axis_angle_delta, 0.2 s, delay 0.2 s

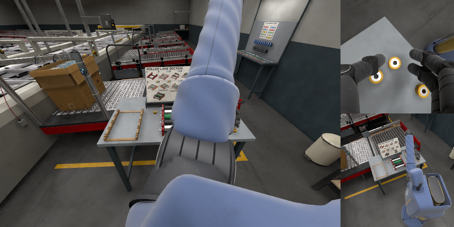R -190 -857 70, -43 40 -81, 46 87 19, 43, tips 0 -34 176, 15 32 178, -15 32 178. Base. Head -74 37. Camera 75 -92 654, 22 -77 -60, -96 -28 0

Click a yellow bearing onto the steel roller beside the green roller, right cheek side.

position: -0.1 0.1 -1.1; rotation: 0.44 -0.69 -0.58 0.7; gripper: 4.3; index: 0.0 0.0 0.0; middle: 0.0 0.0 0.0
base: 0.0 0.0 0.0
head: 0.1 0.0
